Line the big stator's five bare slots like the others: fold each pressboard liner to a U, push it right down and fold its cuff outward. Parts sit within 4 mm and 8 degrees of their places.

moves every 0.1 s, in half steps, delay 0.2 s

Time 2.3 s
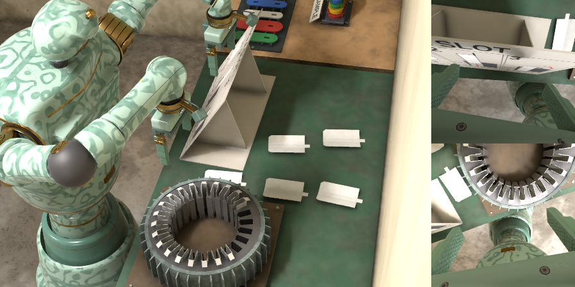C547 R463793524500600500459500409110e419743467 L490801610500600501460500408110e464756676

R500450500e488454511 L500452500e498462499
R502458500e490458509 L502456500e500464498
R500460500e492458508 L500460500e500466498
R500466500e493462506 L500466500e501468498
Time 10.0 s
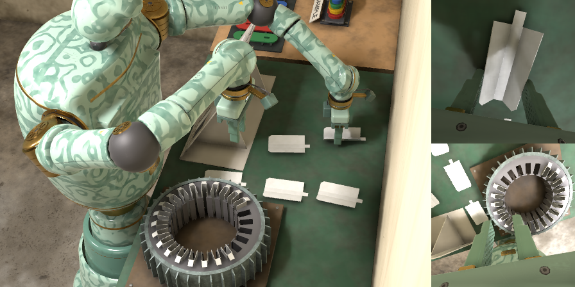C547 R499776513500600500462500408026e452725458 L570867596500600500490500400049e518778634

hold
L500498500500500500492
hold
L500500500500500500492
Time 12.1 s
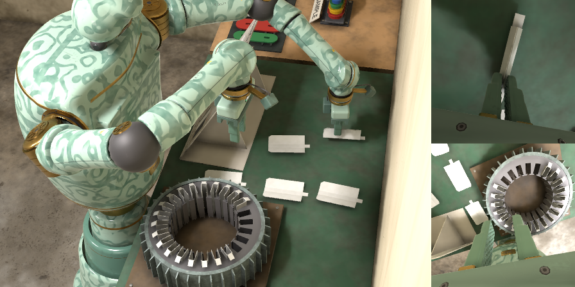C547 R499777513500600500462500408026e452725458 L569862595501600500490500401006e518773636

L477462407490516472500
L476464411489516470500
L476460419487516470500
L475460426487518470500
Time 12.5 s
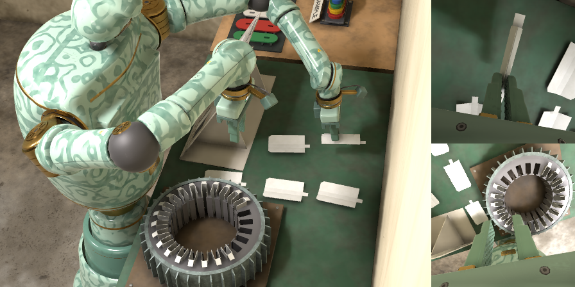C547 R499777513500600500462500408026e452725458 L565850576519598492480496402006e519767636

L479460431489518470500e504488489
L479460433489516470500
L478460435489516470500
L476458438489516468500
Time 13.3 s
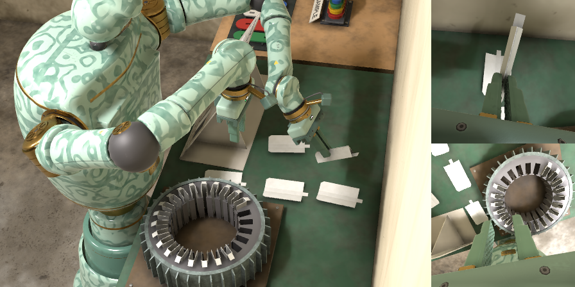C547 R499776513500600500462500408026e452725458 L555833546555577468454496411006e520765632

L474458440489516468500e506510472
L473456441489516468500e506512472
R502498498 L471456441489516470500e505514468
R512492479504508499500 L468454437487518470500e504514464
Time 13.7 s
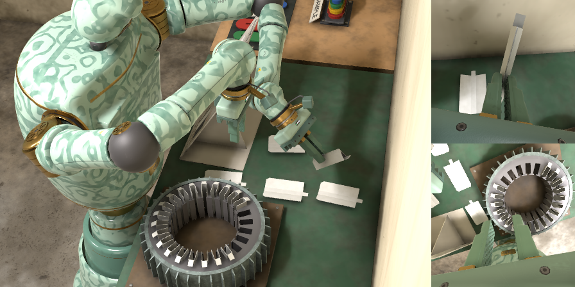C547 R499777513500600500462500408026e452725458 L551825535565563456444500417006e521767627

R525484458509516496500 L465454436487518468500
R539476446513524495500 L463454436489516468500
R548474450515528495500 L459454435489516468500e502514452
R551480452517532494500 L452454433489518468500e500510447
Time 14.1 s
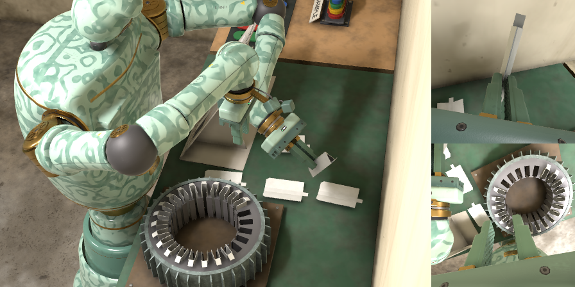C547 R502775508501600503456503410026e451725456 L544814520571540442434508425006e522770619

R548490448519532492500 L448452430489518470500e497510441
R544500439519532492500 L440452425490516472500e496510435
R541506434517532492500 L434454424490514474500e493510430
R535510443511524495500 L446464440491510479500e491508441
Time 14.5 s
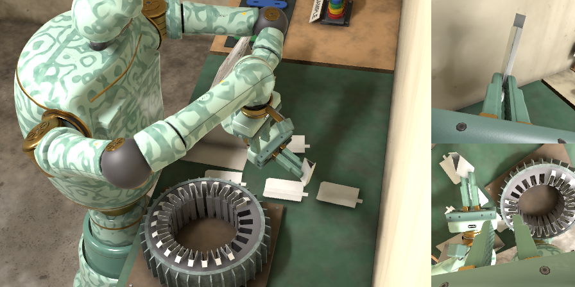C547 R512771498507599515438516423026e449729451 L534805506569519431428518433006e522773608

R526506459507514496500 L463474461495506487504
R514504479503508497500 L480486484496504493500
R505500493 L493494495
hold
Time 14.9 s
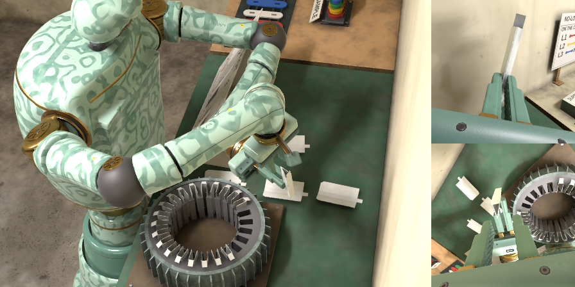C547 R520773485514596522427525437026e447734446 L523797493566505425426525437006e521775596

hold
hold
hold
hold
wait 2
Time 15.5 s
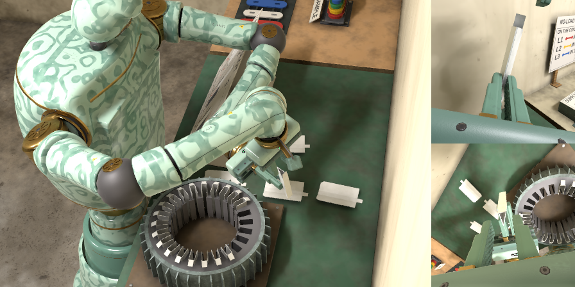C547 R520773484515596522426526438026e447734445 L523796492565503424426526438006e520775595

R498498502
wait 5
R502512500500502500500
R506526501500502502497
R507536505502502502500
R506538509
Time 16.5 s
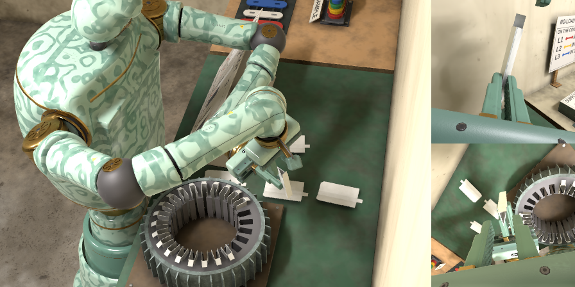C547 R521774485515596522426526438026e447735445 L523796492565503424426526438006e520775595

R504532507
R501518504
hold
hold
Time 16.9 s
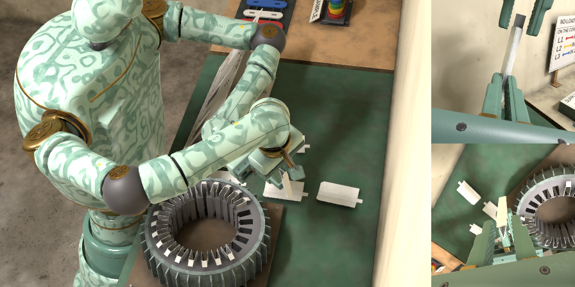C547 R522781486515596523425526439023e449739445 L523796492565503424426526438006e520775595

hold
R500498500500500500497
R500500502500500500496
R498500502500500500497
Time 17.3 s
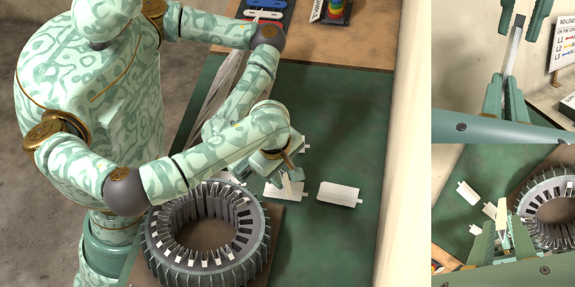C547 R522782486515596523425526439023e449739444 L523796492565503424426526438006e520775595

hold
R498498500500500500497
hold
R500498500500500500497
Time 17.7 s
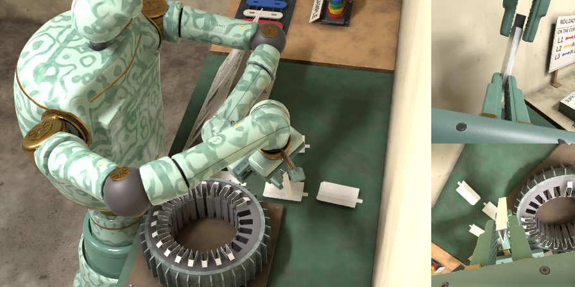C547 R522782486515596523425526439014e449739444 L523796492565503424426526438006e520775595

hold
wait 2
L498500500500500500540
L498500500500500500540
L498498500500500500529
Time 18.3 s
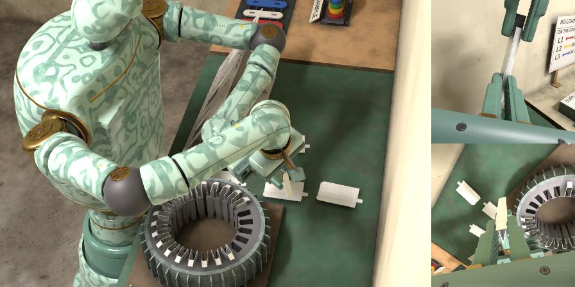C547 R522782486514596523425526439014e449739444 L523796492565503424426526438007e520775595

hold
hold
hold
L498500502
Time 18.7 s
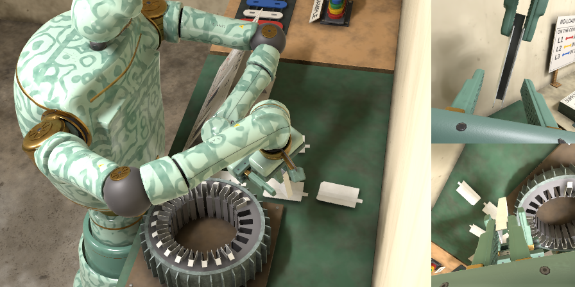C547 R522782486515596523425526439014e449739445 L523796492565503424426526438050e520775595

L487500515
R496500501 L473498535500500500532
R480514502494500499500 L480492549502500502500e506498536
R460532505487498499500 L502484555503498503500e510480547
R440550507481496498500 L536476560507494513500e510462563
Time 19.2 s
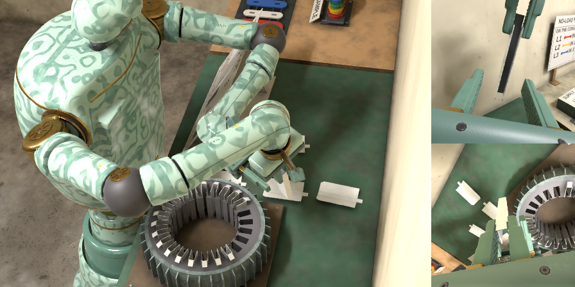C547 R522783486515596523425526439014e449739444 L519796497565504424426525438067e521776597

R428562506473496498500 L566470559511490522500e509442576
R424568507467494497500 L580468556512488528500e501430571
R422570507467494499500 L579474550515486530500e497432562
R419568504469494499500 L575476545515486531500e492434549
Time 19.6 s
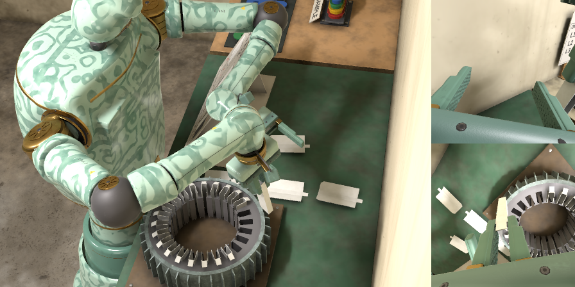C547 R509794487516598507427516434014e444740440 L529791509568516428426521436082e523769610

R420566499471496500500 L570480538515486531500
R440558497480498500500 L556486533514488528500
R467548499490498500500 L541492526511490520500
R488528501 L521498514505494511500
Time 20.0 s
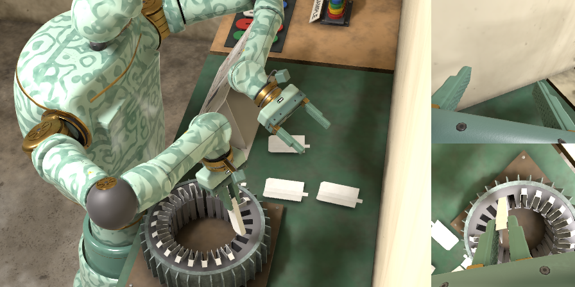C547 R493809488517597485429502429014e442740438 L545787518568538438430512430082e521755622

R496510501
hold
hold
L498498500
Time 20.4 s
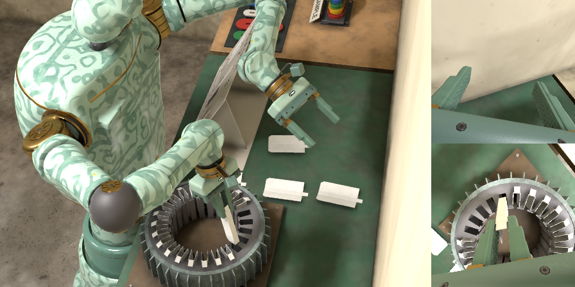C547 R490814487517597483430500429014e443742438 L549787520567545442431509428082e521752624

R500500500
R503512497
R507524494498502498500
R505524497
R500520500
